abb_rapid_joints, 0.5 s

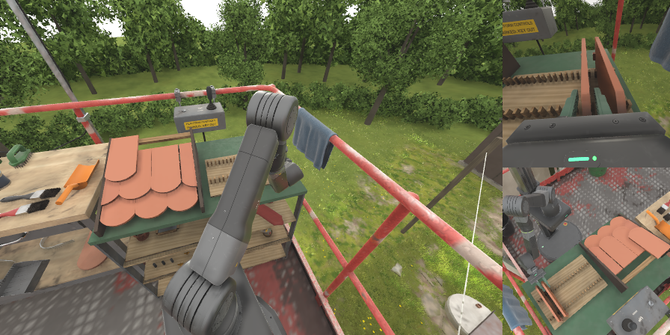R joints 58 56 96 -60 -50 27, 505 -486 107, 90 -19 -38, -21 -98 -1, 30. Torso joints 463. Base. Camera -94 -43 693, 67 -36 -65, -47 -88 0
MoveAbsJ [57.6,55.6,96.0,-59.9,-50.1,26.8], vmax, fine, tool0;
g_MoveTo 29.7;
Set_torso [463.1];
Set_base [0.0,0.0,0.0];

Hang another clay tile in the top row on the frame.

MoveAbsJ [55.7,56.6,92.9,-59.2,-48.3,28.1], vmax, fine, tool0;
g_MoveTo 0.0;
Set_base [0.0,-0.1,0.0];
